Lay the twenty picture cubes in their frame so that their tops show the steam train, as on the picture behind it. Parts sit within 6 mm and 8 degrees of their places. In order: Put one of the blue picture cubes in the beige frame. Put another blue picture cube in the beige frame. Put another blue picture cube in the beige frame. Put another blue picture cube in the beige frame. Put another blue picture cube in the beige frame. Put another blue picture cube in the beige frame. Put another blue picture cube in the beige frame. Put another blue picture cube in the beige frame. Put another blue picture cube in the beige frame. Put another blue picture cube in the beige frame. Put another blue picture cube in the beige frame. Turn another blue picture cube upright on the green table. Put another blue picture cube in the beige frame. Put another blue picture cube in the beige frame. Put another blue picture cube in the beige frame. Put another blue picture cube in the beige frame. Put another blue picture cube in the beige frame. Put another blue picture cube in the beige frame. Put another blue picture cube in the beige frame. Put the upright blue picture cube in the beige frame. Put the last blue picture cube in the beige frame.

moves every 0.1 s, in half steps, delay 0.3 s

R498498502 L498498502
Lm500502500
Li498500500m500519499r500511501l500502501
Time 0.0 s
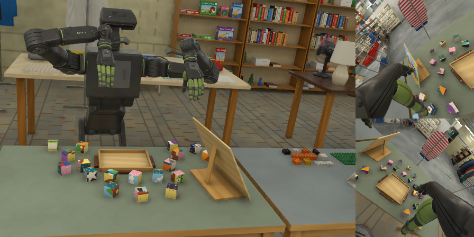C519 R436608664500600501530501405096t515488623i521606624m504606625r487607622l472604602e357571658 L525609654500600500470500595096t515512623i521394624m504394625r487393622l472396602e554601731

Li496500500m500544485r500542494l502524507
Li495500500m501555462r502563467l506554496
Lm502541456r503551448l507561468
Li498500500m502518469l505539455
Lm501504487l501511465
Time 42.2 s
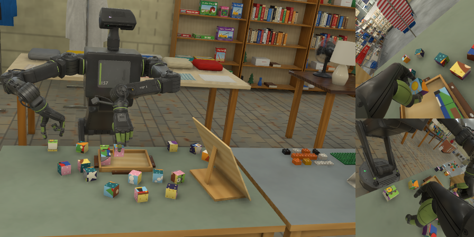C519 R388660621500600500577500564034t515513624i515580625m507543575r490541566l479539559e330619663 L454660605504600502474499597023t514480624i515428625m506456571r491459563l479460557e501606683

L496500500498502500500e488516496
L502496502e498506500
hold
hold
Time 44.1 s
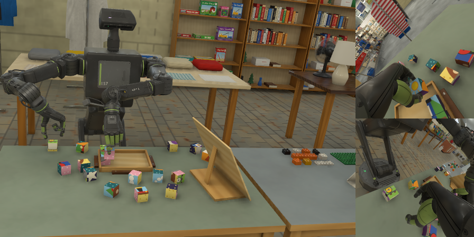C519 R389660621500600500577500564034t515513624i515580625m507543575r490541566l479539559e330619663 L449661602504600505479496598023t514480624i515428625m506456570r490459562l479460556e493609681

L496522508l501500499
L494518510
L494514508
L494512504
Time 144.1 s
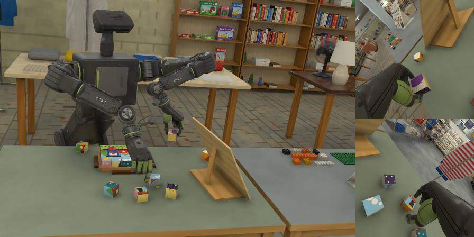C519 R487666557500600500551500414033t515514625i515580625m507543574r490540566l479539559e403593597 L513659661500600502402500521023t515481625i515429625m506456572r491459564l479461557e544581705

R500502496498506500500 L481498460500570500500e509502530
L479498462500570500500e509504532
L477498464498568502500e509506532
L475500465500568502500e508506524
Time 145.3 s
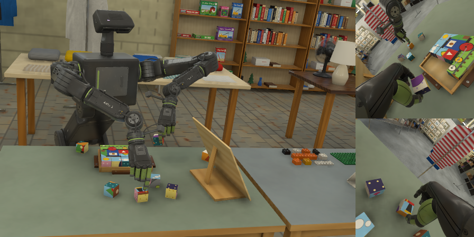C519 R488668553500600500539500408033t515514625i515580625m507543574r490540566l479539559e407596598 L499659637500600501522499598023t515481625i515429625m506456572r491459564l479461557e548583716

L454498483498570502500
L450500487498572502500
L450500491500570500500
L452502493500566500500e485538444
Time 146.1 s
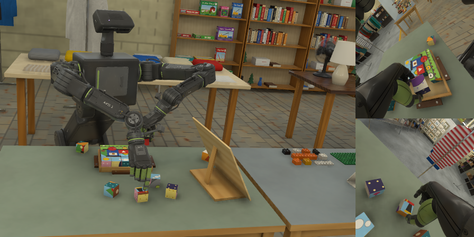C519 R488668553500600500539500408033t515514625i515580625m507543574r490540566l479539559e407595598 L480659630500600500594500535023t515481625i515429625m506456572r491459564l479461557e544596696

hold
hold
R498498502
hold
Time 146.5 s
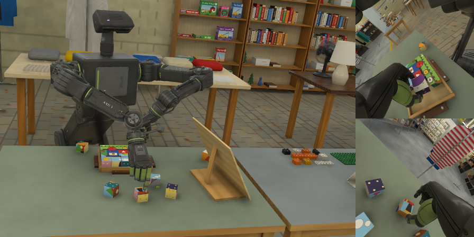C519 R488668553500600500539500408033t515514625i515580625m507543574r490540566l479539559e407595598 L477660630500600500598500522023t515481625i515429625m506456572r491459564l479461557e542598692

hold
L500500502
hold
L500498502
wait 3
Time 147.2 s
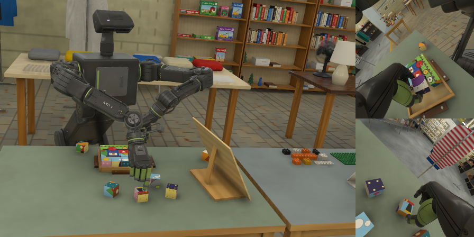C519 R488668553500600500539500408033t515514625i515580625m507543574r490540566l479539559e407595598 L477660630500600500598500522023t515481625i515429625m506456572r491459564l479461557e542598693

L498498502
R498498502 L498498502500502498500
hold
hold
L498498502
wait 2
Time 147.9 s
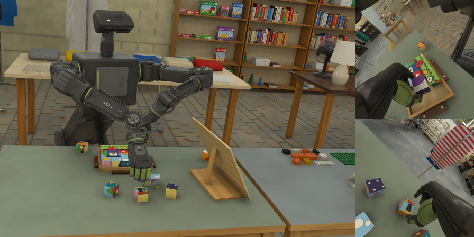C519 R488668553500600500539500408033t515514625i515580625m507543574r490540566l479539559e407595598 L477660630500600500598499521023t515481625i515429625m506456572r491459564l479461557e542598692

L506498516502494500500t500494499i500504500m500500499r499500499
L515496536506484502500m500500498r499500498l500499499
L535494555510472504500i501505499m500500498l500499498
L555494565514460506500m500500498r500500498e532488587
L577498552518448508500e530490597
L593502526520440512500
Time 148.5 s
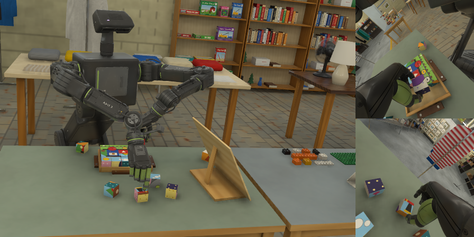C519 R488668553500600500539500408033t515514625i515580625m507543574r490540566l479539559e407595598 L479660635499600503596500529022t515480624i515428626m506456570r490459563l479460557e546597700

L594510490520444514500
L585516464516454512500
L561518459510468508500
L537514469504482504500e498508486
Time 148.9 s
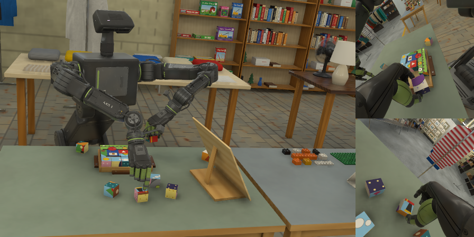C519 R488668553500600500539500408033t515514625i515580625m507543574r490540566l479539559e407596598 L497660644487598514577501564022t515480624i515428625m506456569r490459561l479460555e551598718

L514506482502492500500
L504500494
hold
hold
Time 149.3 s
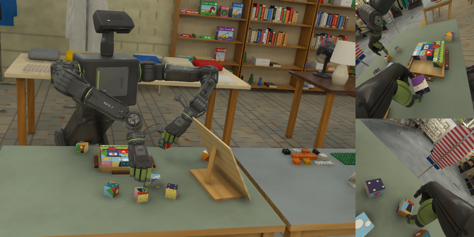C519 R488668553500600500539500408033t515514625i515580625m507543574r490540566l479539559e407596598 L509664636478596517561500579022t515480624i515428625m506456569r490459561l479460555e551600716

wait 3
L496496500
hold
L496496500
hold
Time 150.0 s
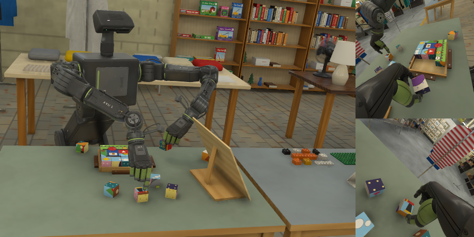C519 R488668553500600500539500408033t515514625i515580625m507543574r490540566l479539559e407596598 L509664636479596517561500579022t515480624i515428625m506456569r490459561l479460555e551600716

hold
L498514500500494502500
L500530500502490504500
L500540502502492504500
L500542502
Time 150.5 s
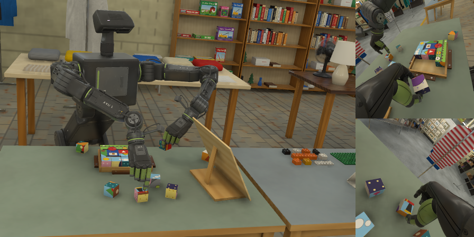C519 R488668553500600500539500408033t515514625i515580625m507543574r490540566l479539559e407596598 L509664636479596517561500579022t515480624i515428625m506456569r490459561l479460555e551600716

L498540500500498500500
L498536500e500514488
L498524500
L498514502t501496500i500504500
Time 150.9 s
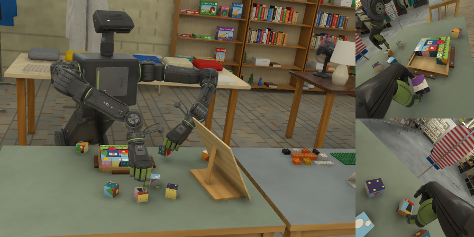C519 R488668553500600500539500408033t515514625i515580625m507543574r490540566l479539559e407596598 L509673636475595517557500582022t515480624i515428625m506456569r490459561l479460555e551605715

Lt500499500i500501500
L498496500t500501500i500499500
L498484500t500503500i500497500
L498474502t500505500i500495500
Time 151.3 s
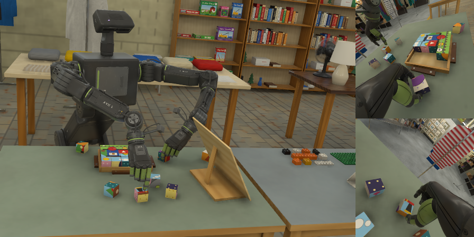C519 R488668553500600500539500408033t515514625i515580625m507543574r490540566l479539559e407595598 L509678636475595517557500582023t515480625i515428626m506456569r490459561l479460555e551607714

L498458502t500506500i500493500m500500503r500500502l500500502
L498446502m500500504
L506438506498500496500t500502500m500500504r500500502e502466518
L514438514494500490500m500500503r500500502l500500502
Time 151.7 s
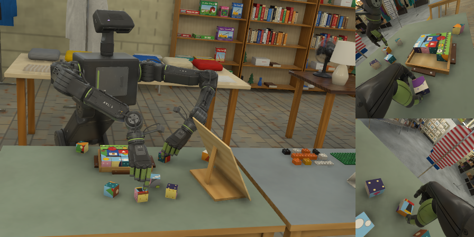C519 R488668553500600500539500408033t515514625i515580625m507543574r490540566l479539559e407595598 L509675636475596516557500582028t515484625i515424626m506456569r490459561l479460555e551604716

L526448525490500484500r500500502
L535462531486500480500r500500502
L539478535484500478500l500501501
L537490533486500478500
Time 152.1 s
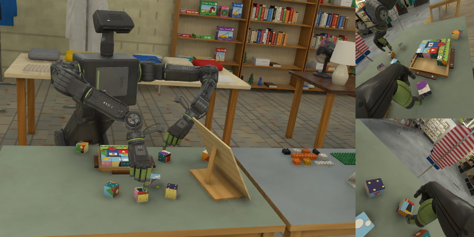C519 R488668553500600500539500408033t515514625i515580625m507543574r490540566l479539559e407596598 L511662638480597513557500582034t515487625i515420625m506457574r490459564l478460558e552598722

L530496525488500484500l501501501
L518498514492502490500
L508500508496502494500
L502498504500500496500
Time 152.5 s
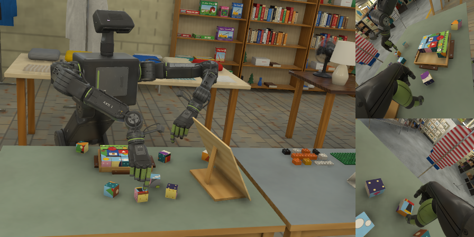C519 R488668553500600500539500408033t515514625i515580625m507543574r490540566l479539559e407596598 L521659644496600503556500583034t515487625i515420625m506457574r490459565l478461559e552597734

hold
hold
hold
L488506492502502504500e500494482
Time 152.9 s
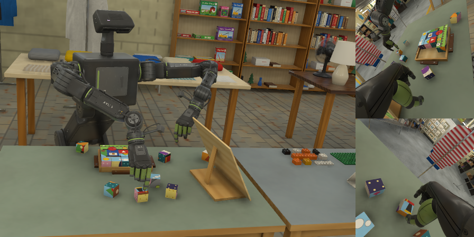C519 R488668553500600500539500408033t515514625i515580625m507543574r490540566l479539559e407596598 L523659646500600500557500582034t515487625i515420625m506457574r490459566l479461560e552597736

R498498500 L474514481506502508500
L453526463512504516500
R498498500502502498500 L437536451516506522500
L447530457512506518500
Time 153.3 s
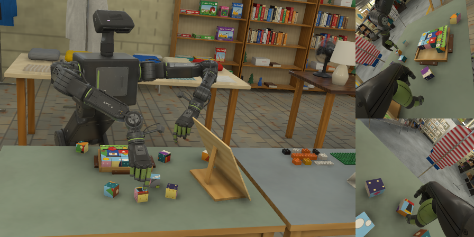C519 R488668553500600500539500408033t515514625i515580625m507543574r490540566l479539559e407596598 L520660644497600502558500582034t515487625i515420625m506457574r490459566l479461560e552596732

R498498500500500500500 L466516475508504510500
L482506490
L492502498500500502500
hold
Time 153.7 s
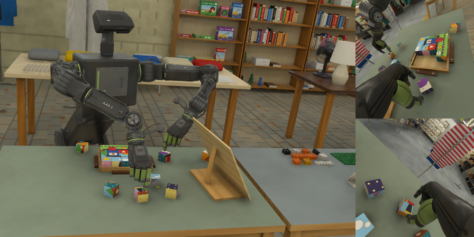C519 R488669553500600500538500408033t515514625i515580625m507543574r490540566l479539559e407596598 L510667636485598512561500579034t515487625i515420625m506457574r490459566l479461560e551600717

hold
hold
L498514500500498500500
L498532502t500495500i500505500e498506490
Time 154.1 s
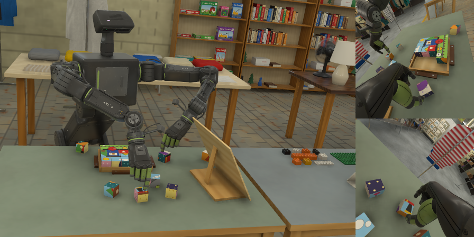C519 R488668553500600500539500408033t515514625i515580625m507543574r490540566l479539559e407596598 L509667635484598512561500579034t515487625i515420625m506457574r490459566l479461560e551601716

L498542502500498500500e498510488
L498540500t500495500i500505500e500518494
L498530500500498500500t500496500i500505500
L498518500t500496500i500505500
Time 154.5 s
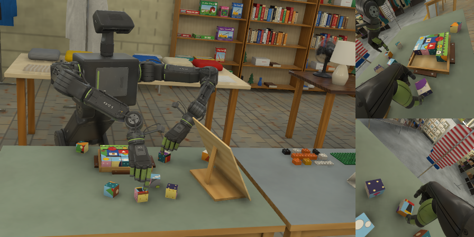C519 R488668553500600500539500408033t515514625i515580625m507543574r490540566l479539559e407596598 L509673635483598512560500580029t515483625i515423626m506457574r490459566l479461560e551602715

L498506502t500496500i500505500
L498500502t500499500i500502500
Lt500497499i500504499m500500499r500500499l500500499
L498498502498500496500m500500498r500500498l500500498
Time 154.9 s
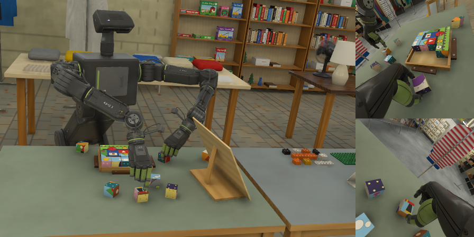C519 R488668553500600500539500408033t515514625i515580625m507543574r490540566l479539559e407596598 L509678635483598512559500581023t515480625i515427626m506457574r490459566l479461560e551604714

L498492502492500486500t500496499i500505499m500500497r500500497
L496486502482500476500m500500497l500499498
L496484502479500472500l500499498
L496486504479500470500e494442500
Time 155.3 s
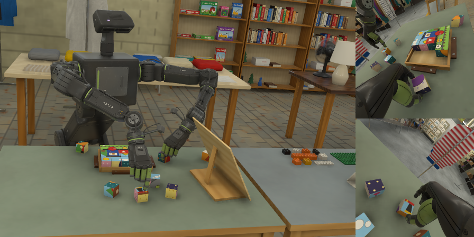C519 R488668553500600500539500408033t515514625i515580625m507543574r490540566l479539559e407596598 L509678635487599510559500581023t515480624i515428625m506457572r490459564l479461558e551603715

L496488504479500470500
L494488504479500470500e498478506
L492494504477502468500e508526518
L496498502475500465500e512556522
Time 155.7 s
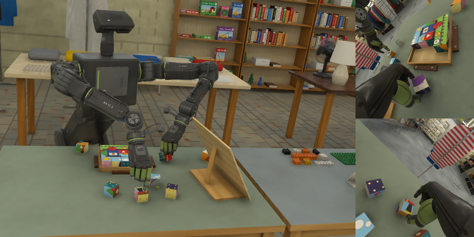C519 R488668553500600500539500408033t515514625i515580625m507543574r490540566l479539559e407596598 L510675635509599493559500581023t515480624i515428625m506457570r490459563l478460556e550592716

L494498504479500472500
L486498510488500486500
L476500514496500496500
L474500517
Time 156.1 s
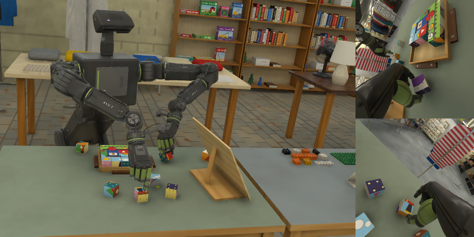C519 R488668553500600500539500408033t515514625i515580625m507543574r490540566l479539559e408596598 L509675635531592477559500581023t515480624i515428625m506457570r490459563l478460556e552600720

L474502517502500502500
L478502516506500506500
L484504512512500514500
L494502506520500524500
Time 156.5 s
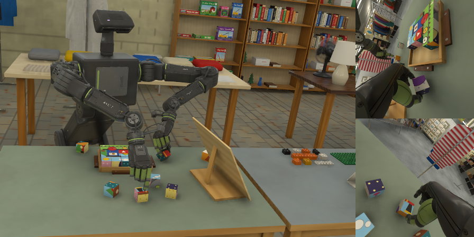C519 R488668553500600500539500408033t515514625i515580625m507543574r490540566l479539559e408596598 L504675638532592476559500581023t514480624i515429625m506457570r490459563l478460556e552603720

L500498502525500533500
L502496498525500537500
L502496494523498534500e498490490
L502496496523498532500e502528496
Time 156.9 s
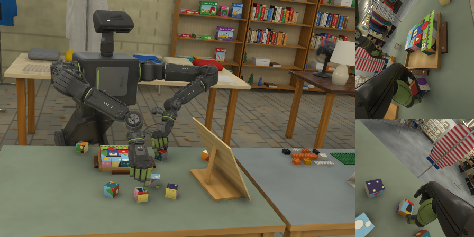C519 R488668553500600500539500408033t515514625i515580625m507543574r490540566l479539559e408596598 L502676640520597487559499580023t514480624i515429625m506457570r490459563l478460556e552600720

L500494500521500528500
L498486502512500516500
L496474502
L496458502
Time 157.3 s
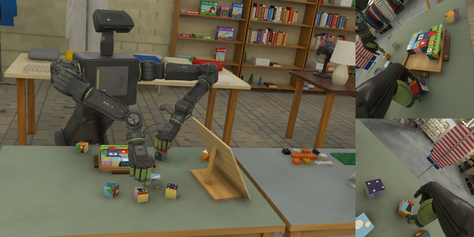C519 R488668553500600500539500408033t515514625i515580625m507543574r490540566l479539559e408596598 L502675640493600506559499581023t514480624i515429625m506457570r490459563l478460556e552600718

L492450500500504500500
L482444496498512498500
L470448489496522496500
L454458483494534494500
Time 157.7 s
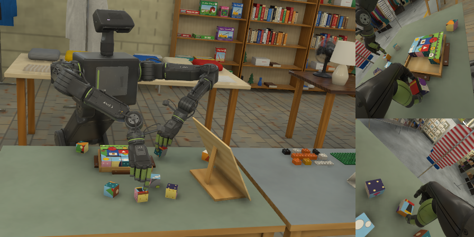C519 R488668553500600500539500408033t515514625i515580625m507543574r490540566l479539559e408596598 L502669640491599507559500581023t514480624i515429625m506457570r490459563l478460556e552599720

L440472479492544494500
L430488477490552494500
L430500477490554494500e478506426
L434506477488550494500
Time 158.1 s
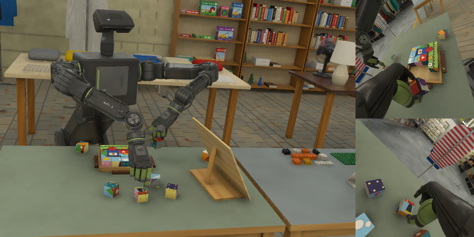C519 R488668553500600500539500408033t515514625i515580625m507543574r490540566l479539559e408596598 L493659637496600504577500563023t514480624i515429625m506457570r490459563l478460556e550596712

L444506481490544496500
L462506489492530498500
L476504494494518500500
L488502498496510500500
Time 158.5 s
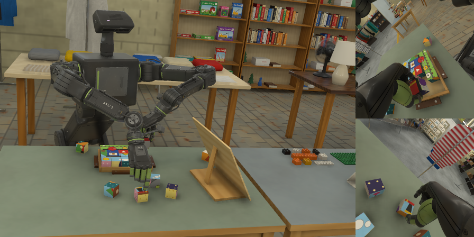C519 R488668553500600500539500408033t515514625i515580625m507543574r490540566l479539559e407596598 L480660631501600497595500530023t514480624i515429625m506457570r490459563l478460556e545598697

hold
hold
hold
hold
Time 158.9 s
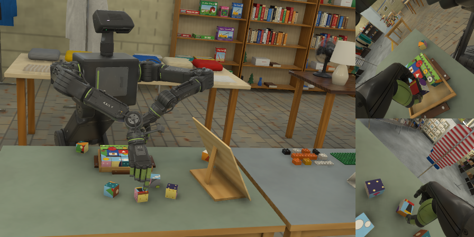C519 R488668553500600500539500408033t515514625i515580625m507543574r490540566l479539559e407596598 L477661630501600494598500521023t514480624i515429625m506457570r490459563l478460556e543600694

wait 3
L500498502
hold
hold
R498510502 L498502504490500498500
R498524502t500505500i500495500 L500506508482498496500t501494500m500500499r500500499
R498530502 L500510508486498496500i501505499l501500499
R500528502t500505500i500495500 L498518504492500498500
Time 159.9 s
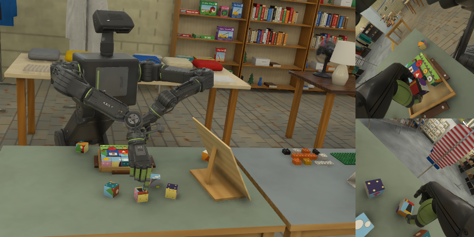C519 R488668553500600500539500408033t515514625i515580625m507543574r490540566l479539559e408596598 L477661630501600494598500522023t514480624i515429625m506457570r490459563l478460556e544600695

R500522502t500504500i500495500 L498530502m500500499r500499499
R498514500t500504500i500495500 L498540502t500495499l500500499e500514496
R498504500t500504500i500495500 L498542504
Rt500501500i500498500 L496536508
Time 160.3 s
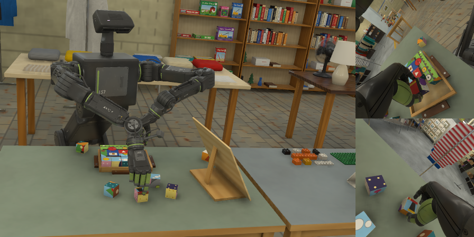C519 R488675553500600500538500408026t515518625i515575625m507543574r490540566l479539559e409600598 L477665631503599485597500522022t515480625i515428625m506457569r490459562l479460556e545601697

Rt500504499i501496499m500500498r500500499l500500499 L496524512
Rm500500497r500500497l500500498 L498512510t500496500i500504500
R498490502t500506499i500495499m500500497 L500504506498498502500t500499500i500501500
R498478502m500500497r500500497l500500498 L500500502498498506500t500501500i500499500
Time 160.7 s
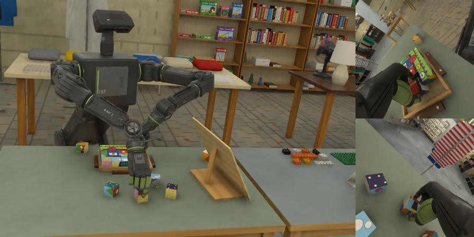C519 R488676553500600500539500408023t515520625i515572626m507543574r490540566l479539559e409601598 L477674632503599485597500522022t515480625i515429625m506457569r490459561l479460555e545604696

R498462502m500500497r500501498l500501498 L502492500496500520500t500504500i500497500
R500452504 L504486498493500532500t500505500i500495500
R500444510500490500500e486468500 L504486496491500536500t500506500i500493500m500500503r500500502l500500502
R496446518500478500500e472464497 L498488494491500534500t501504500m500500504l500501502
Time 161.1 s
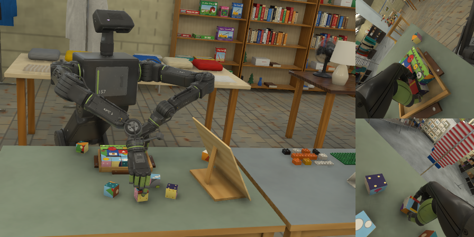C519 R488674553500600500538500408022t515520624i514572625m507543570r490540562l479540556e408599598 L477675632500599484597504523024t514481625i515427625m506457569r490459561l479460555e546608700

R491456528500464500500 L486492494494500522500m500500504l500501504
R491468538500450500500 L476496494m500500503r500500502
R489482544500440500500 L470496493
R489492550502434500500 L474498495r500500502e494490480
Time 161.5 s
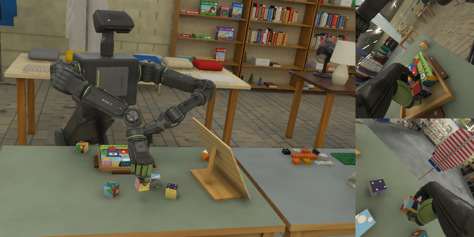C519 R488663556500600500549500413022t515520624i514572625m507543568r491541561l479540555e402592597 L476672631475594478593529522033t515487625i515420625m506457572r490459563l478461557e548619707

R491498554502430500500 L484498498r500501501e496492486
R491500554500430500500 Lr500501501
R491500554500430500500 L500494504r500501501
R491498554500430500500 L504490504t500499500
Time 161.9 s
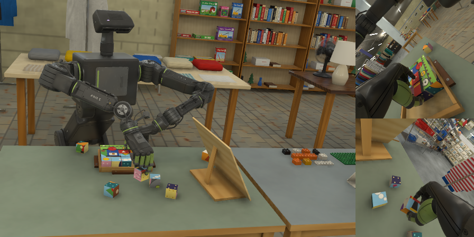C519 R486660566500600500582500443022t515520624i514572625m507543568r491541561l479540555e391593595 L471672630474594477593531522034t515487625i515420625m506457574r490459565l478461559e547618703

R489498554500430502500 L504486502
R489498554500430502500e502532498 L504482504
R489498554500430500500e512528498 L512476512502496498500
R491498556500428500500e518528500 L526468525504492498500
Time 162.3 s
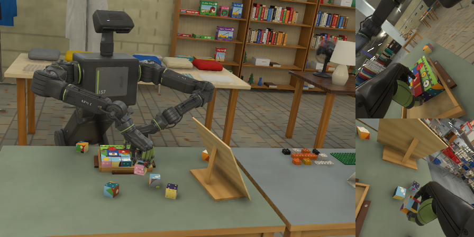C519 R484660577500600500600500492022t515520624i514572625m507543568r491541561l479540555e386600593 L471671630474594477593531522034t515487625i515420625m506457574r490460566l478461559e547617704

R491500554500430500500e526524503 L547466541508486496500
R491500556500430502500e532520505 L567470553512482496500
R491496556500430500500e540512505 L585480558514478496500
R491498554500430500500 L595494558516476494500
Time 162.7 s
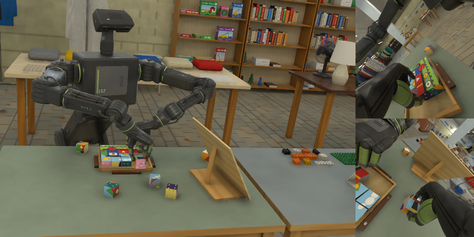C519 R482660589500600500590500544022t515520624i514572625m507543568r491541561l479540555e389606593 L475665634476595479592529526034t515487625i515420625m506457574r490460566l478461559e550611711

R489496552500430500500 L601496552518474494500e504484584
R487500552500432502500 L605498544520474496500e500484574
R489500552500432502500 L609498534520474498500e497490558
R487502554500432502500 L612498524518474498500e497494542
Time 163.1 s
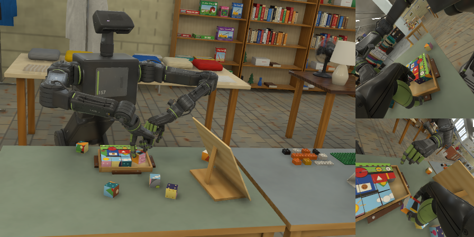C519 R480660600501600500556500583022t515520624i514572625m507543568r491541561l479540555e397608595 L495662646483597485587522545034t515487625i515420625m506457574r490460566l478461559e553608731

R489504548500436500500 L614498516518474498500e498494524
R489508542500444500500 L616498508518474498500e500496506
R489506532500458500500 L616500498518476498500e502498486
R492504520500472500500 L614504490518476500500e503498468
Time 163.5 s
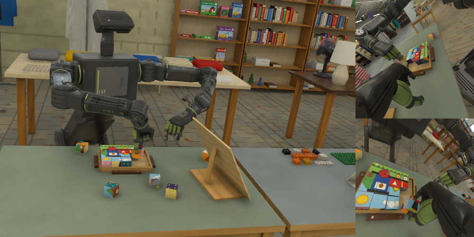C519 R478660612500600500508500600022t515520624i514572625m507543568r491541561l479540555e407609598 L520662653485599496576514564034t515487625i515420625m506457574r490460566l478461559e552606742

R496502510500486500500 L606510484516478500500e505500454
L592516482514482500500e503504448
R498498502 L566518483510488500500e501506452
L542514487506492500500
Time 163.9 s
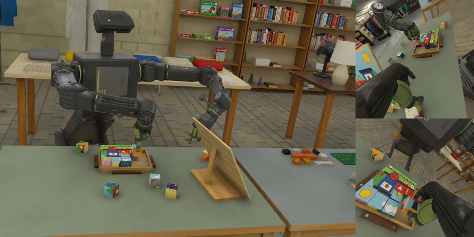C519 R476662618500600500479500598022t515520624i514572625m507543568r491541561l479540555e411609599 L545663653484599506562505578034t515487625i515420625m506457574r490460566l478461559e553606736

R496496502500500500500 L520508494
L506502500
L500498500500500498500
hold
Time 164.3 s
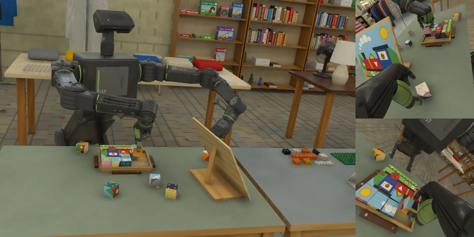C519 R477662618500600500479500598022t515520624i514572625m507543568r491541561l479540555e411609599 L559667650482598511555500583034t515487625i515420625m506457574r490460566l478461559e553607729

hold
hold
L496496500
hold
L496496500
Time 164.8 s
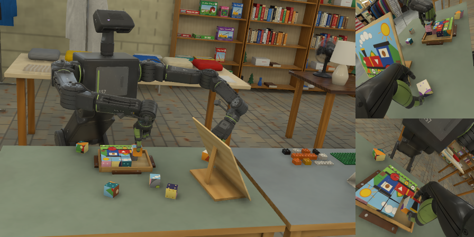C519 R476662618500600500479500598022t515520624i514572625m507543568r491541561l479540555e411609599 L559667650483598512555500583034t515487625i515420625m506457574r490460566l478461559e553607728

L496496500
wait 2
R498510500500498500500 L498514500
R498522500t499504499i501495499r499500499 L498532500500498500500t500495500i500505500
R498534500 L498542500
